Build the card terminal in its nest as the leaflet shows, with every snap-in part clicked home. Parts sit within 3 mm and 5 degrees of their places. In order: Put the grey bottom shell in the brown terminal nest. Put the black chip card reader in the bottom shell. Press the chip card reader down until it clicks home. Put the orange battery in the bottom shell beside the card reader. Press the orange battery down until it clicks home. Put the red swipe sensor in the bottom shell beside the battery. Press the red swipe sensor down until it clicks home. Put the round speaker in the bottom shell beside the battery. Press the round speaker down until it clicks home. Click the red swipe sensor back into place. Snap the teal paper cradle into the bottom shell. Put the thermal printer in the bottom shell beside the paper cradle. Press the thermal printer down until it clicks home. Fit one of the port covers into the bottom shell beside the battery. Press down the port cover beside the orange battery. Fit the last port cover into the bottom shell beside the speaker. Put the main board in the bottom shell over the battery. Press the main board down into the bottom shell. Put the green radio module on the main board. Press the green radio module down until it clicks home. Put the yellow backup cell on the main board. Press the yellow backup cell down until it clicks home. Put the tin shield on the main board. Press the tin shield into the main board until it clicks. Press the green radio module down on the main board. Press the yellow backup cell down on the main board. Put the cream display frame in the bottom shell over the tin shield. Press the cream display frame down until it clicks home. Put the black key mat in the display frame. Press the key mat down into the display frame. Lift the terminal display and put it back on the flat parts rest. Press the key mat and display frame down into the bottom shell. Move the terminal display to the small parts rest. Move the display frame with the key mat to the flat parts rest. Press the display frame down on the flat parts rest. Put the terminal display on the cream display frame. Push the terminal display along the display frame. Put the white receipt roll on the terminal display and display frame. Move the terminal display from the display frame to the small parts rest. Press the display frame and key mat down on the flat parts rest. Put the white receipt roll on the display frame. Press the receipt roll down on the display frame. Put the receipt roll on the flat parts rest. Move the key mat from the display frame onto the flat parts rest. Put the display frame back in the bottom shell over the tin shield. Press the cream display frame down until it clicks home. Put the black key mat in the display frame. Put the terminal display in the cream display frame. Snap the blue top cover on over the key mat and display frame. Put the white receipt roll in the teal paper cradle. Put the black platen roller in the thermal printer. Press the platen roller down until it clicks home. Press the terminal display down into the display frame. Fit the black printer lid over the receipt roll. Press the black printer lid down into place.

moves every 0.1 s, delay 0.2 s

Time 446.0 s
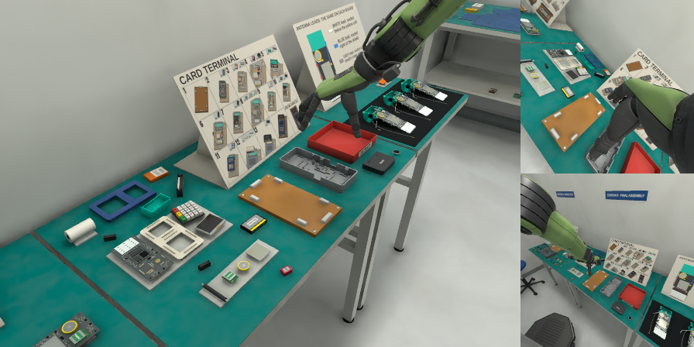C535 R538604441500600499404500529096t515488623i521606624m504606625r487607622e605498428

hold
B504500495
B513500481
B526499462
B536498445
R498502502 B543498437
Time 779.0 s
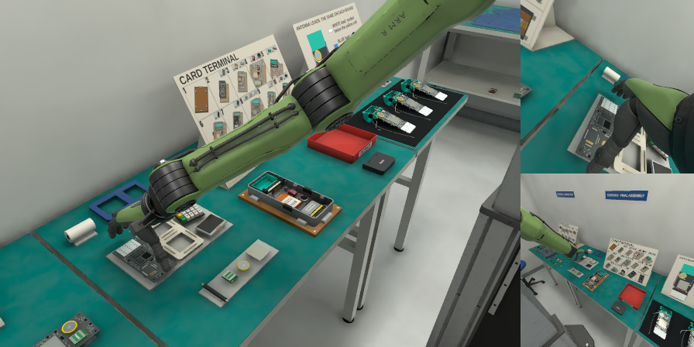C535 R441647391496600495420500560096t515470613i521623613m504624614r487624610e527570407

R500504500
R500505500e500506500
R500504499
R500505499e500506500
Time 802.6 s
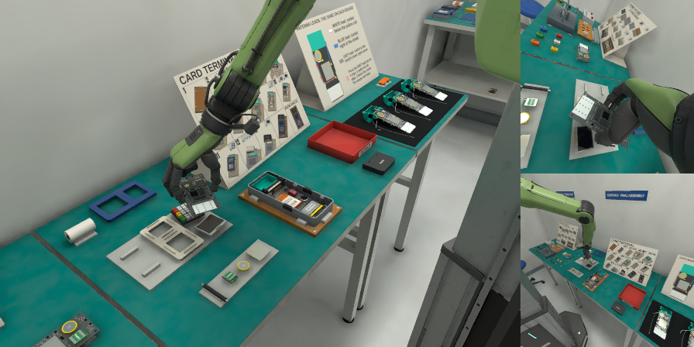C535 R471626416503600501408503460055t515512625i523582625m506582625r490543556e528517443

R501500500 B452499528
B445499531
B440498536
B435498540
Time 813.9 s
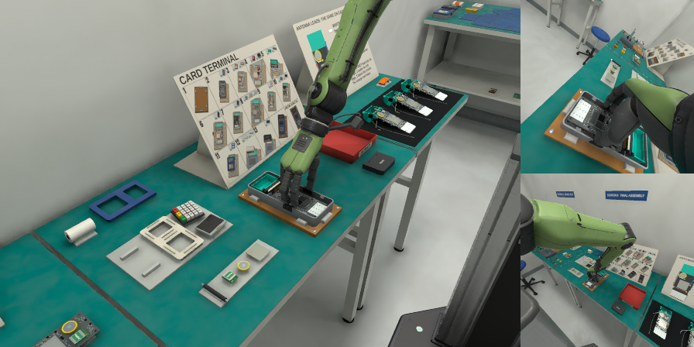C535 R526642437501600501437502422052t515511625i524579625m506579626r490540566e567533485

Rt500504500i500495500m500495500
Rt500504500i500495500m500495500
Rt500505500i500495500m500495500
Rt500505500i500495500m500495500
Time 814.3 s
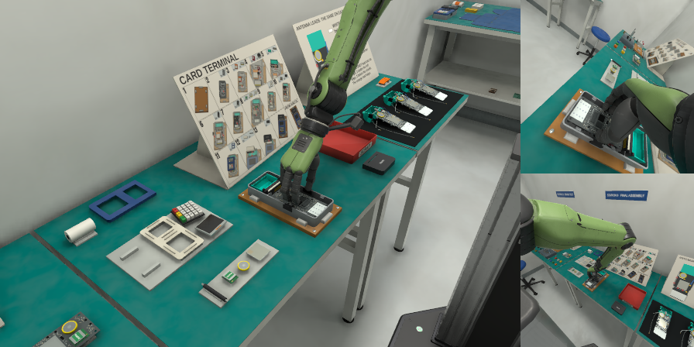C535 R526642437501600501437502422041t515516625i524572625m506573626r490540566e567533485

Rt500505500i500495500m500494500
Rt500505500i500495500m500494500
Rt500505500i500495500m500494500
Rt499505500i500495500m500494500
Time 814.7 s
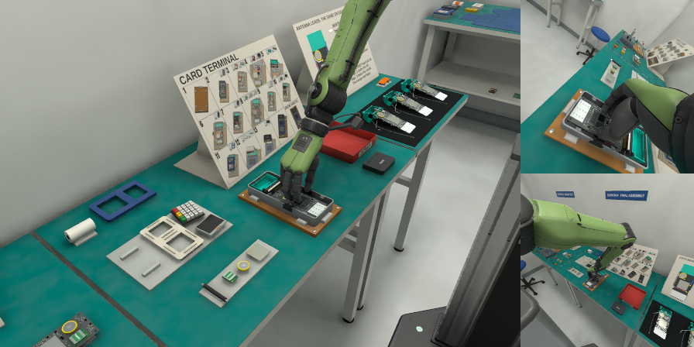C535 R526642437501600501437502422029t515522625i524566625m506566626r490540566e567533485

Rt499505500i500495500m500494500
Rt500506500i500495500m500494500
Rt500506500i500494500m500494500
Rt500506500i500494500m500494500
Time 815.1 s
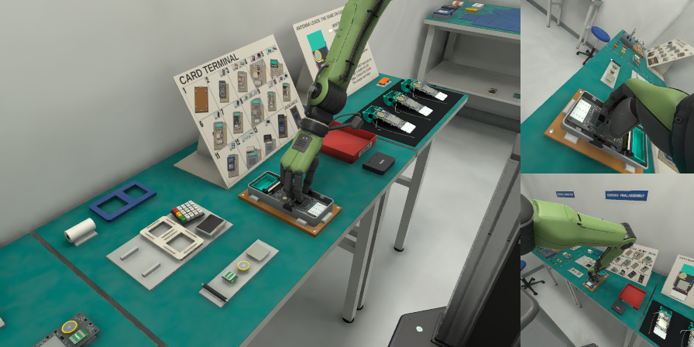C535 R526642437501600501437502422015t515528625i524559626m506558626r490540566e567533485

Rt500506500i500494500m500495500
Rt500506500i500495500
Rt500506499
Rt500506499
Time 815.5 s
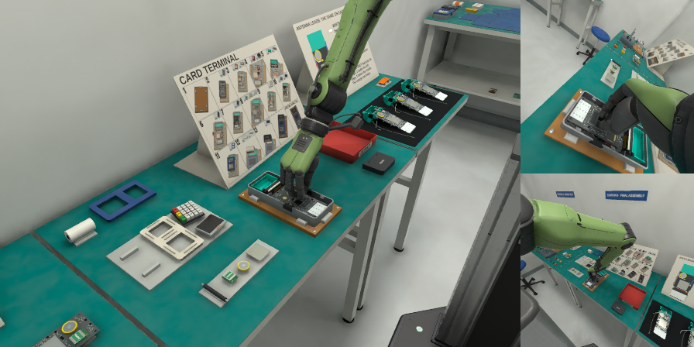C535 R526642437501600501437502422001t515536625i524553626m506551626r490540566e567533485

Rt500503499i499498499m500498499
Rt501511496i498494497m500494496r500500498
Rt502520491i497490495m499490494r500500497
Rt503526488i496487494m499488493r500500497
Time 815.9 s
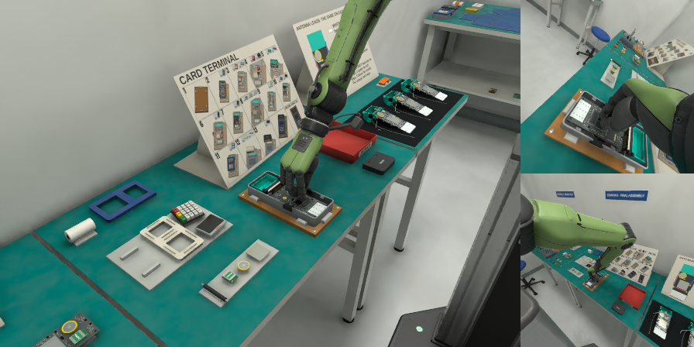C535 R526642437501600501437502422000t515540624i523550625m506550626r490540566e567533485

R500501499m499489493r500500497
R500502499r500500497
R500503500r500500497
R500503500r500501497
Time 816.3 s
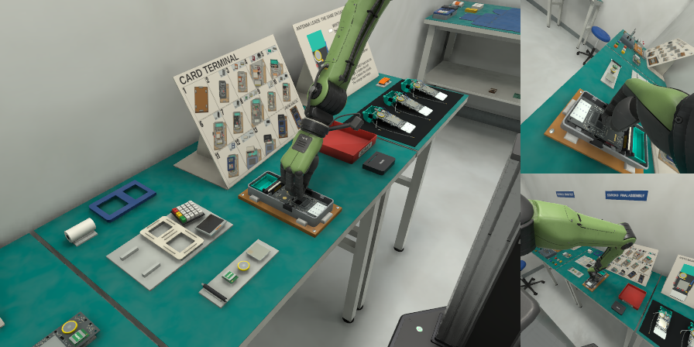C535 R526643437501600501437502422000t514543623i517551625m506548624r490540562e567534485

R500504500r500501497e500504500
R500504500
R500505500r500501498e500505500
R500505500
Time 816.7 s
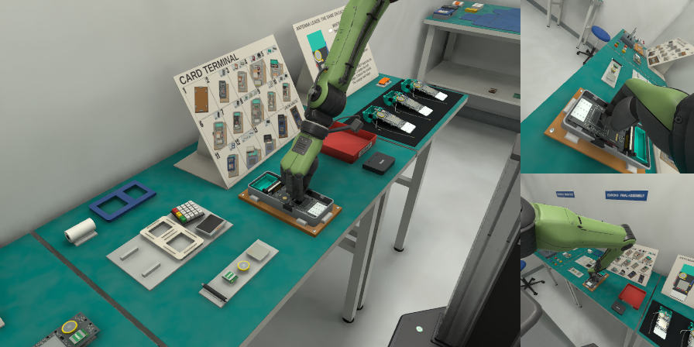C535 R526644437501600501437502422000t514543623i518550625m507548624r490541558e567535485

R501505500m498490494r500501499
R500500500r500501499e502499501
R500500501t505526488
hold
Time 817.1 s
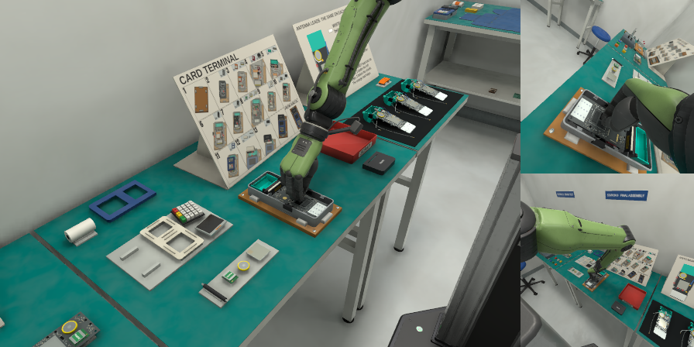C535 R526645436501600501437501422000t514541624i518549625m507548624r490543556e566536485

hold
Ri502487494
hold
R500501500t504525488
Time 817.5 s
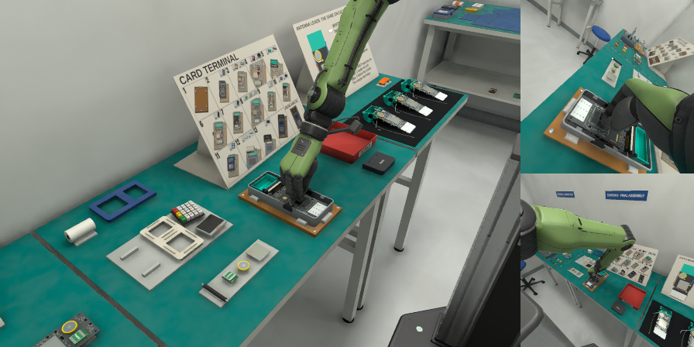C535 R526644436501600501437502422000t514542624i518550625m507548624r490543556e566536485

R500502500
R501504500e501504500
R501505500
R501506501
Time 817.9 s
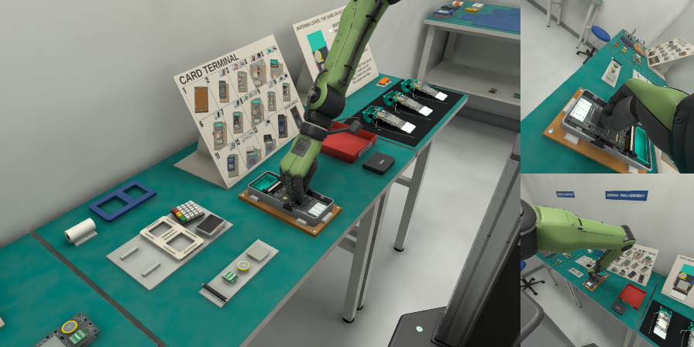C535 R526645436501600501437501422000t515543623i522549625m507548624r490543556e566536485

R499501500e501499500
hold
hold
hold
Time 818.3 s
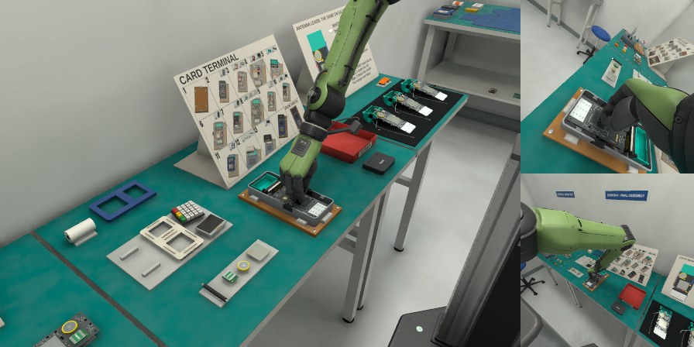C535 R526644436501600501437502422000t515543623i522549625m507548624r490543556e565536485

hold
R500498501e502499501
R500492501e502492501
R500483500e501484500
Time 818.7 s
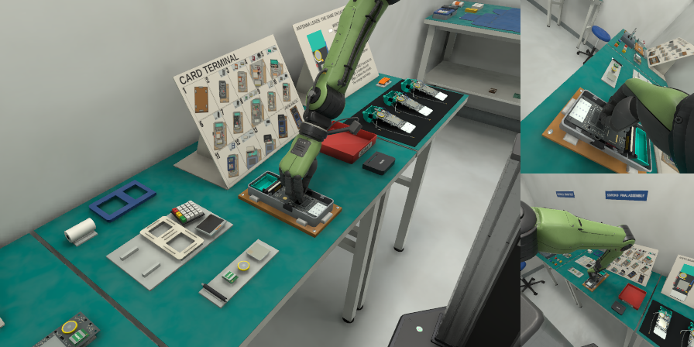C535 R526645436501600501437502422000t515543623i522549625m507548624r490543556e566536485

R501478500e501479500
R501480500e501481500
R501488500
hold
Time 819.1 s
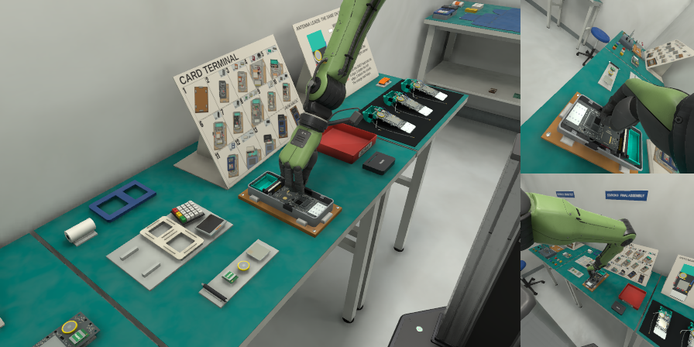C535 R525638436501600501437502422000t516543623i522550625m507548624r490543556e566530485

hold
hold
hold
Rt502520490m498493496
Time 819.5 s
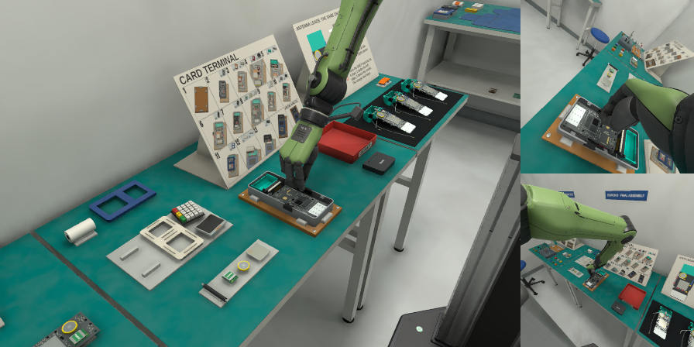C535 R525636436501600501437502422000t516543623i522550625m507548624r490543556e566527485

Rt502519491i498491496m498492495
Rt501504499i501509502m498490488r500500501
Rt500475505i500532504m499487471r500499503
Rt497453502i494547500m500492458r500499505
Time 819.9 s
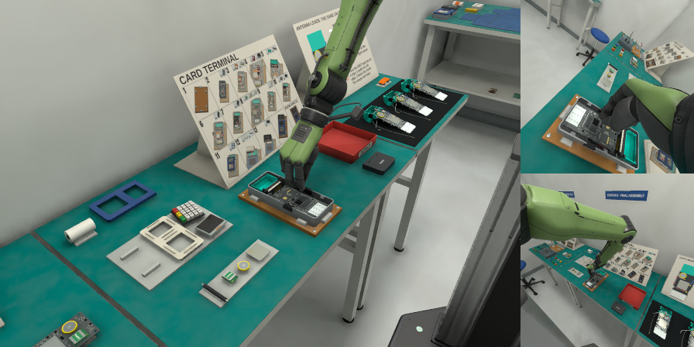C535 R526636436501600501437502422000t515544623i522551625m506548624r490543556e566527485

Rt498457501i495538498m501504464r500499505
Rt501470497i495525495m501506484r500499506
Rt501483496i496511496r500499505
Ri497505498m500502498r500499504
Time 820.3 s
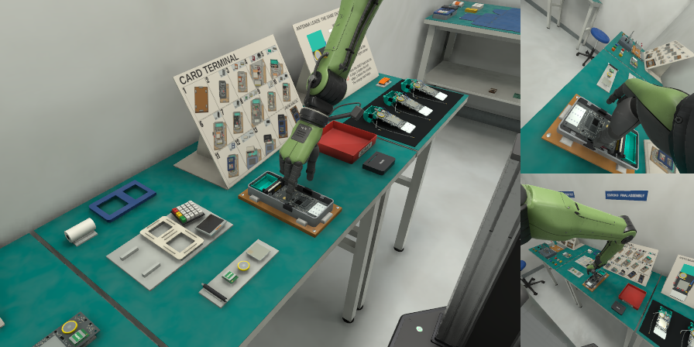C535 R526636436501600501437502422054t514500626i518598626m506541578r490542561e566527485

hold
B502500498
B511500489
B525499476
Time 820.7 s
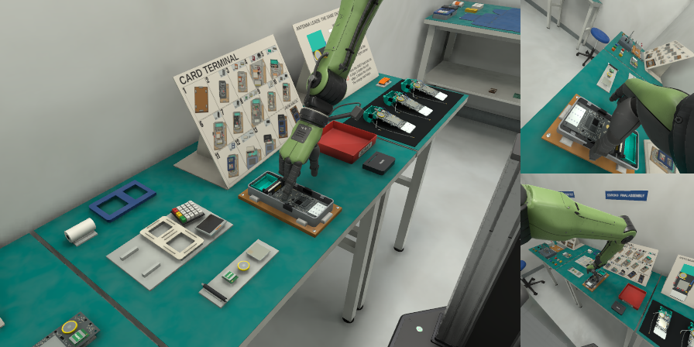C535 R525636436501600501437502422071t515488623i515605624m506543575r490540566e566527485

B540499462
R498501498 B551498451
B559497444
B562497439
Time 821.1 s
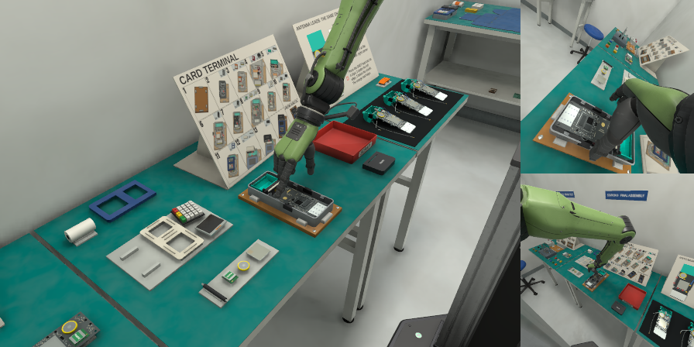C535 R521636437501600501431501427072t515488623i515605624m506544575r490540566e565527483

B561497442
B556497445
B548498454
B536499467
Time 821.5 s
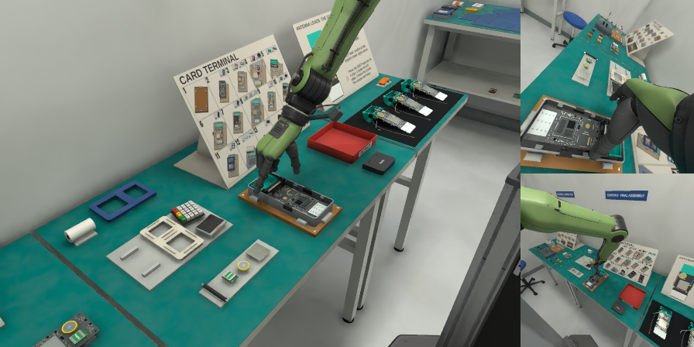C535 R512636441502600501420502440072t515488623i515605624m506544575r490540566e563527478

B521499481
hold
R503499501
hold
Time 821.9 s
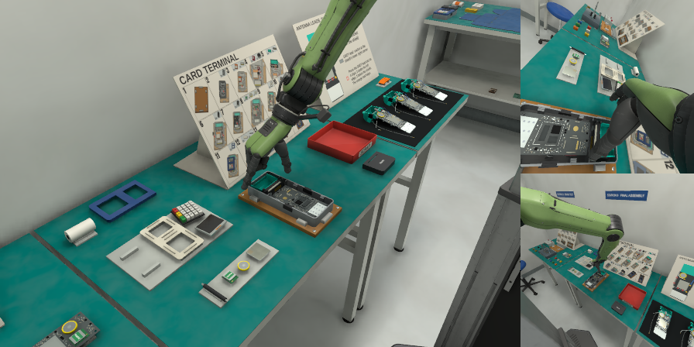C535 R506636442502600501415502447072t515488623i515605624m506544575r490540566e561527475

hold
R498500498
hold
hold
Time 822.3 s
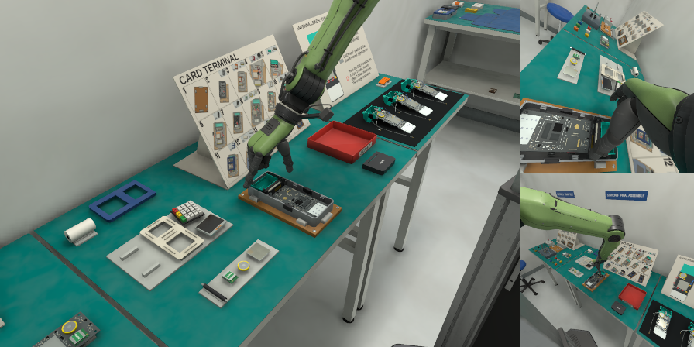C535 R507636443502600501415502447072t515488623i515605624m506544575r490540566e561527476

hold
hold
hold
hold
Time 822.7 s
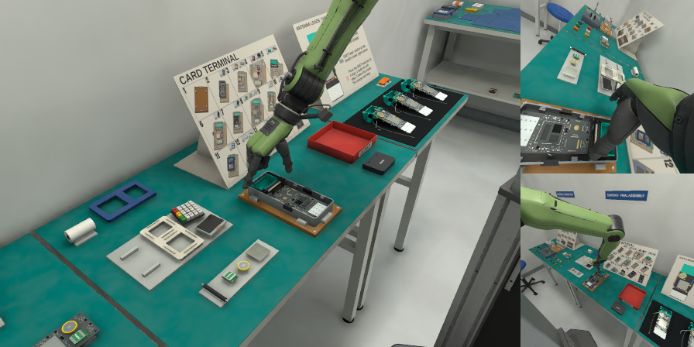C535 R507636443502600501415502447072t515488623i515605624m506544575r490540566e561527475

hold
hold
hold
hold
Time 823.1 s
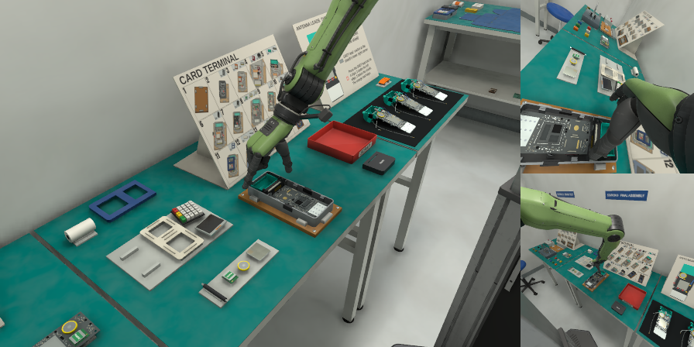C535 R507636443502600501415502447072t515488623i515605624m506544575r490540566e561527475

hold
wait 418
R495496497500497501500t500506502i500495502
R490491493500493502500t500510502i500491502
R484485489501488503500t500509501i500489501
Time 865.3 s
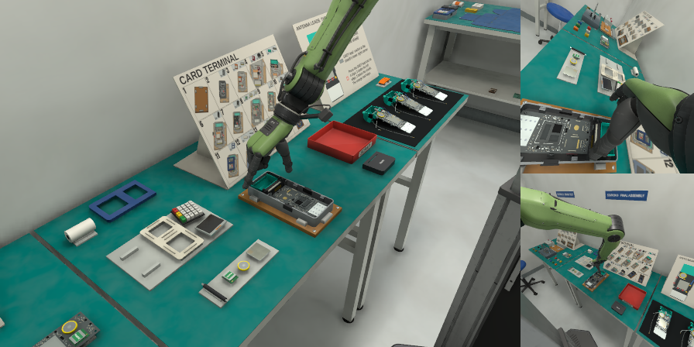C535 R507636443502600501415502447071t515488623i515605624m506544575r490540566e561527475

R481482486501484504500t500509500i500492500
R480480483501482505500t500511500i500491500
R481480482501483505500t500506501i500494501m500500499r500500499
R482479481501483505500t500502500i500498500r500499500
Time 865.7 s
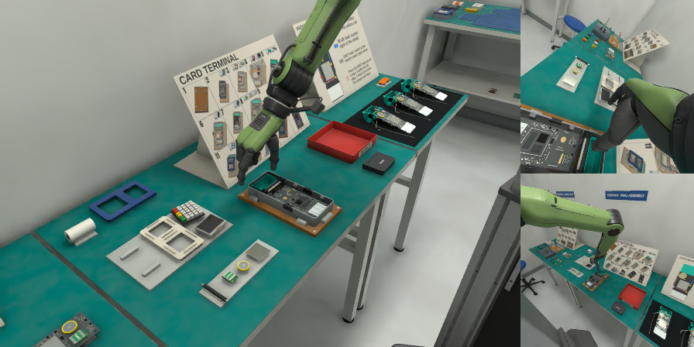C535 R500630438496600501427498432052t515500624i515592625m506544575r490540566e555523475

R483480482501483505500t500508500i500492500
R485480482501483505500i500492499
R486481481501483505500t500509500i500491500m500500501
R487480481501482504500t500509500i500495500r500501500
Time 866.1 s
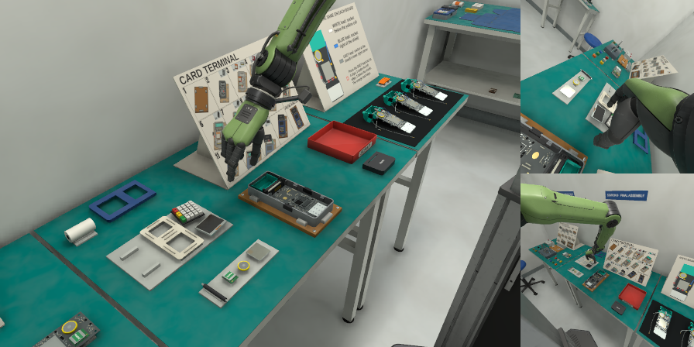C535 R493622431489599501446495416039t515509625i515584626m506544574r490540566e546517472

R488480481501482504500t500508500i500495500
R490481480501483504500t500502500i500495500
R492481479500483504500t500500499i500497499
R493481479500483504500t501509498i501490498m500500498r500500498
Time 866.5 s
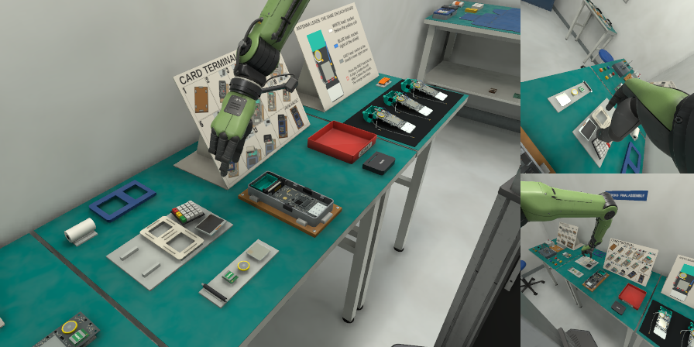C535 R487614424483598499469494405025t515519625i515576626m506543574r490540566e538510469

R494481479501483504500t500502500i500499500m501500500r500499500
R495482479501483504500t500506499i500494499m500500499r500500499
R496482479501482504500t499497501i499504501m500500501r500500501
R497482479500482504500
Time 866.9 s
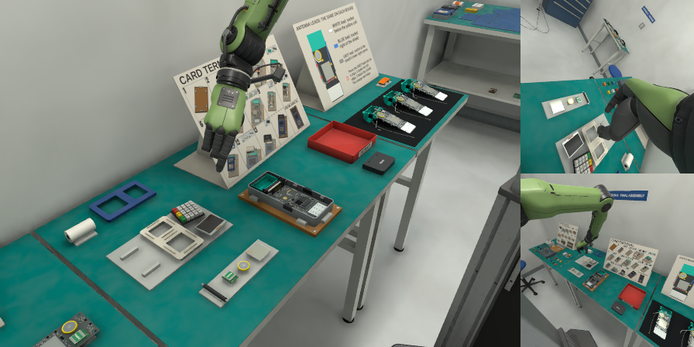C535 R484606415478597495494493400019t515523624i516571625m506543574r490540565e531503464

R498482480500483503500
R500482480500483503500i500501500
R501483479501482503500t500499500
R502483479501482503500
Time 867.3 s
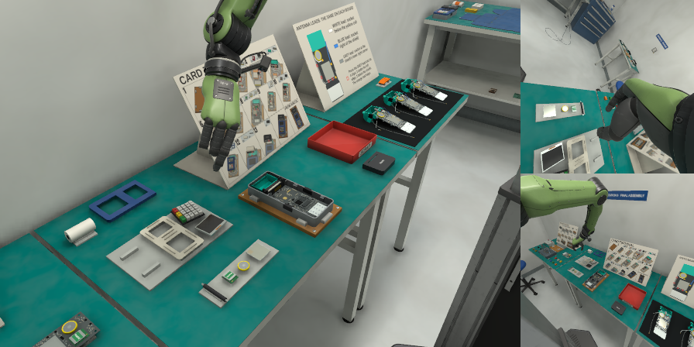C535 R482599407475596489519494402022t515521625i515573626m506543574r490540566e525497458

R503483480500482503500
R503483480500483503500
R504483481500483503500
R505483481501482502500
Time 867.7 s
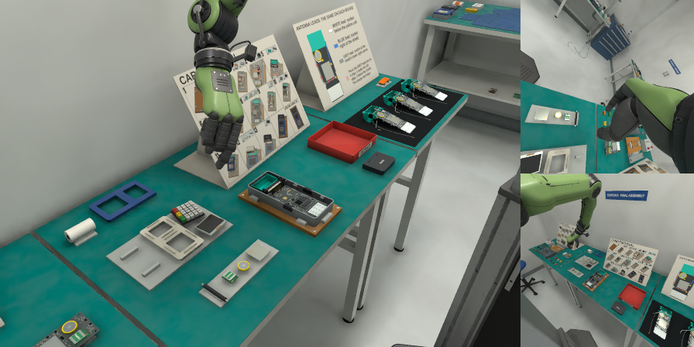C535 R482592399474595483544496410023t515520625i515573625m506543574r490540566e520490451

R506484481501482502500
R507485482500482502500
R508485483500483502500
R506487487500486501500
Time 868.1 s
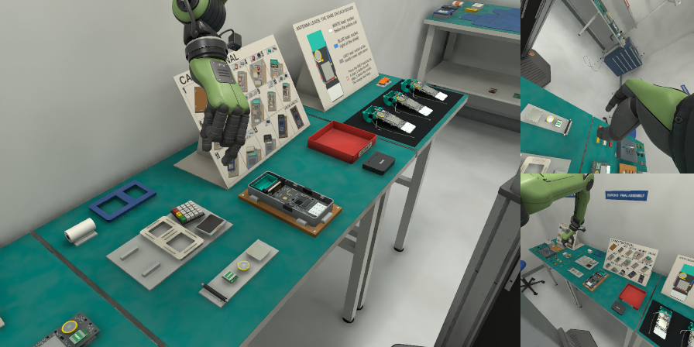C535 R484585391476594478566499425023t515520625i515573625m506543574r490540566e515483443

R505491491500490500500
R502496495500495500500
R500498498500498500500
R500499500
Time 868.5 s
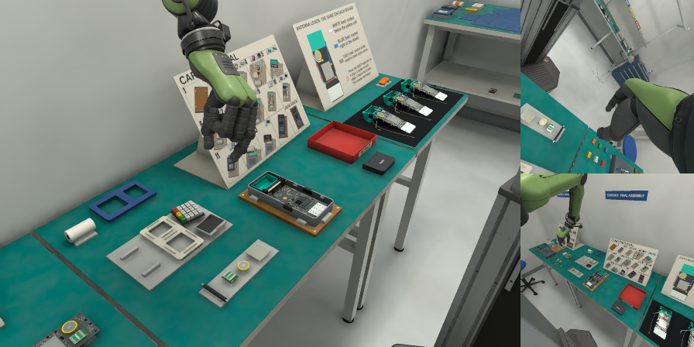C535 R486581386479594474578500438023t515520625i515573625m506543574r490540566e513478436

hold
hold
R500502500
R500506500e500507500
R500512500e500512500
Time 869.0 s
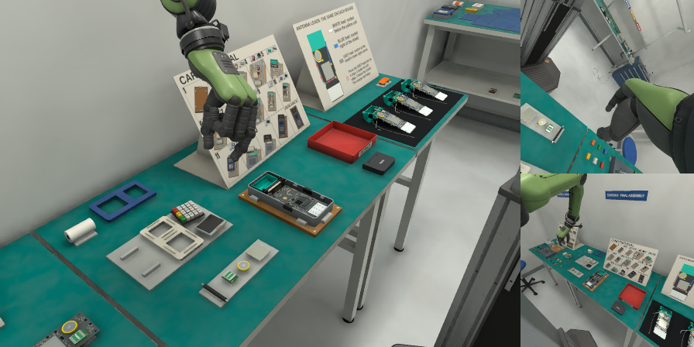C535 R486580385479594473579500438023t515520625i515573625m506543574r490540566e512477435

R500517500e500517500
R500521499e500520500
R500524499e500523500
R500528499e500524500
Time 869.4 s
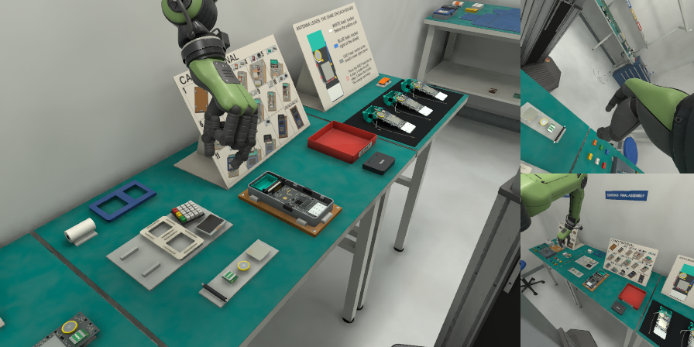C535 R486585386479594473579500438023t515520625i515573625m506543574r490540566e512482435

R500528500e500524500
R499527499e500524500
R499524499e500523500
R499525499e500523500
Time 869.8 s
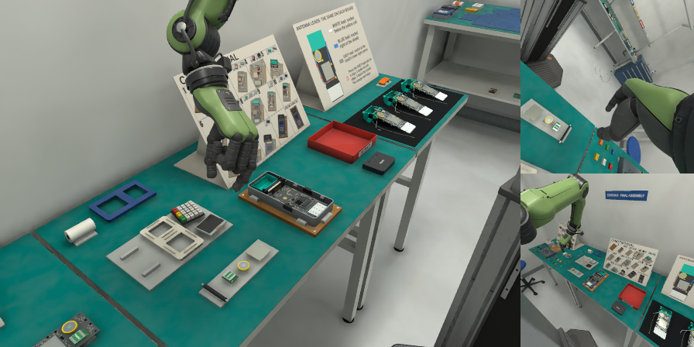C535 R486596386478594474579501438023t515520625i515573625m506543574r490540566e512492435

R499525499e500523500
R499525499e500523500
R499524499e500523500
R499524499e500523500
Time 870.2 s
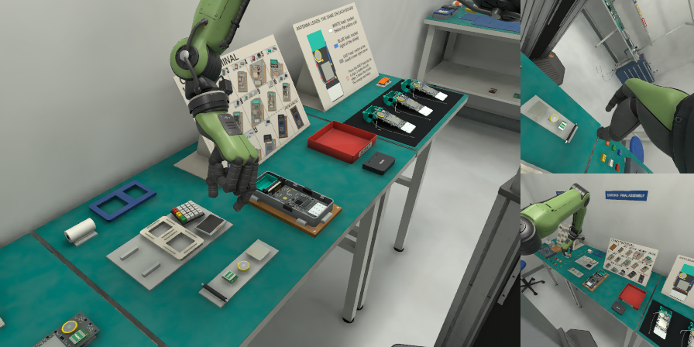C535 R486606386478594474578501438023t515520625i515573625m506543574r490540566e512502435

R499524498e500523500
R499524498e500523500
R499525499e500523500
R499525499e500523500
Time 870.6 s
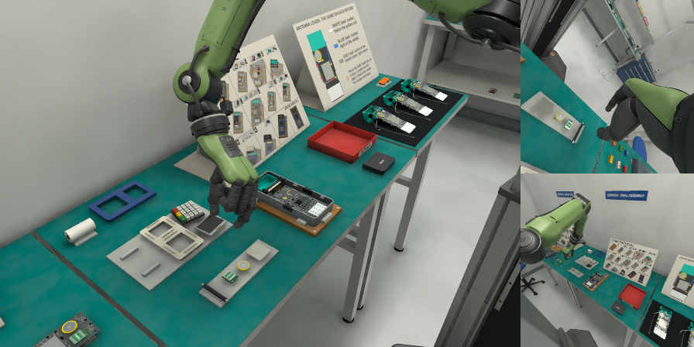C535 R486616386478594474578501438023t515520625i515573625m506543574r490540566e512512435

R500525499e500524500
R500525499e500523500
R499524499e500523500
R499524499e500523500
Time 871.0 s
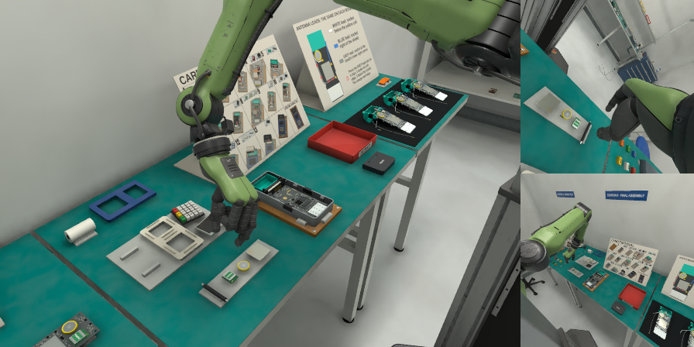C535 R486626386478594474578501438023t515520625i515573625m506543574r490540566e512522435

R499524499e500523500
R499524499e500523500
R499521499e500523500
R499517499e501520500
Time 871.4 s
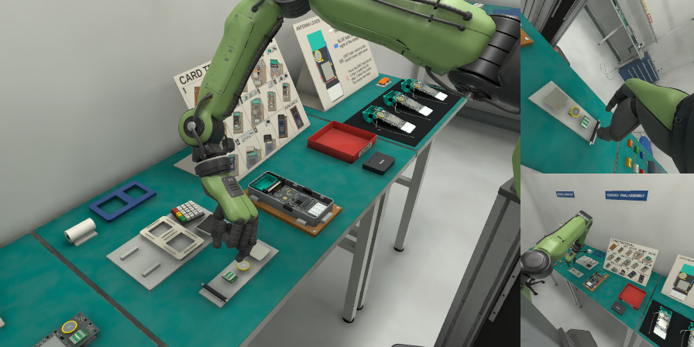C535 R486636386478594474578501438023t515520625i515573625m506543574r490540566e512532435

R500512499e500515500
R500507499
hold
hold
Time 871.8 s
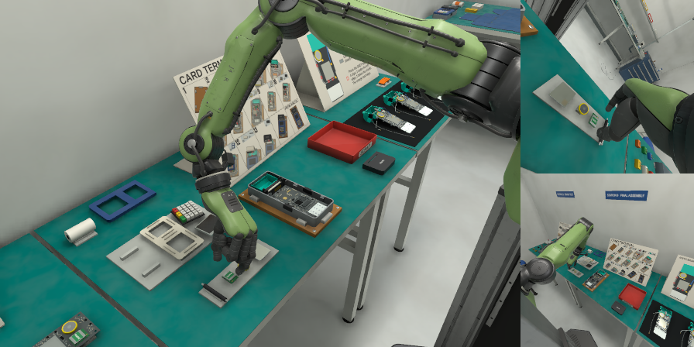C535 R486643385479594473579500438023t515520625i515573625m506543574r490540566e512540435

hold
hold
R502503500
R504504500
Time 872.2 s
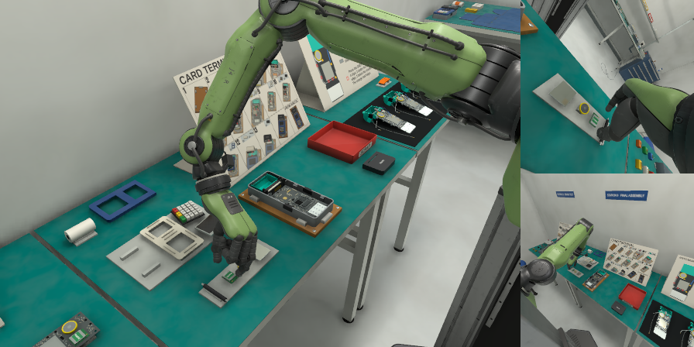C535 R486644385479594473579500438023t515520625i515573625m506543574r490540566e512541435

R503503500
hold
hold
R500503500
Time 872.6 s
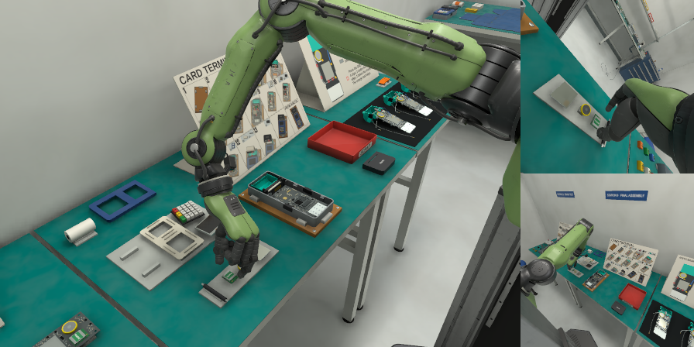C535 R487645385479594473579500438023t515520625i515573625m506543574r490540566e512541435

R500508500e500507499
R500512500e500511499
R500511499
R500506499
hold
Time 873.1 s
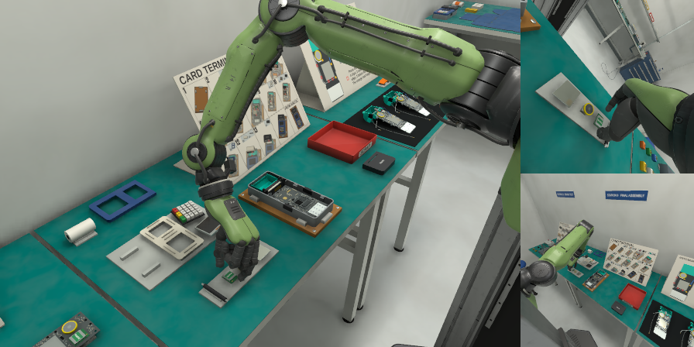C535 R487647385479594474579500438023t515520625i515573625m506543574r490540566e512544435

hold
hold
hold
R500501500
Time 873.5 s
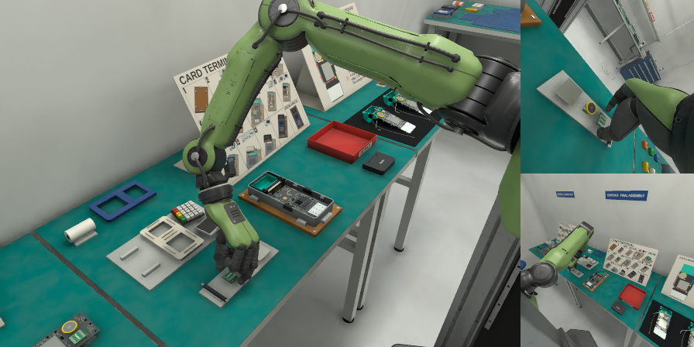C535 R487649385479594474579500438023t515520625i515573625m506543574r490540566e512546435

R501502500
R501503500
R500503500
R499504500
R500504500
R500504499
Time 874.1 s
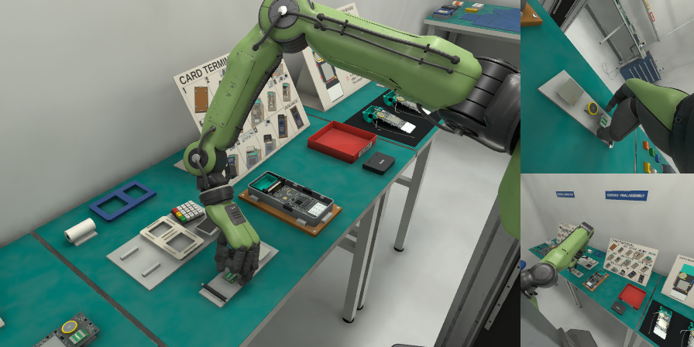C535 R487650385479594474579500438023t515520625i515573625m506543574r490540566e512546435

hold
R500501500
hold
hold
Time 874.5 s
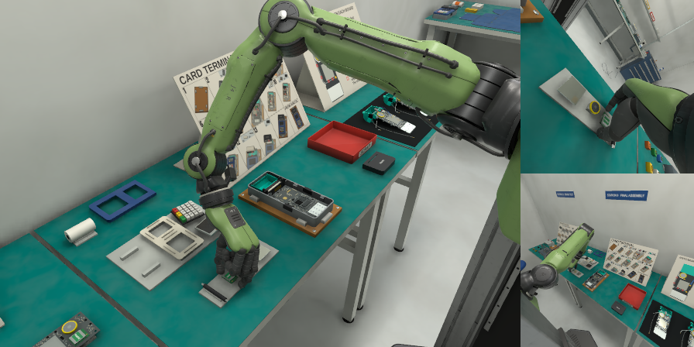C535 R487651385479594473579500438023t515520625i515573625m506543574r490540566e512548435

hold
hold
R500501500
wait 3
Rt501507500i500494500
Rt500513500i500488500
Rt500504500i500493500
R500501499t501506498i501495498m500500499r500500499
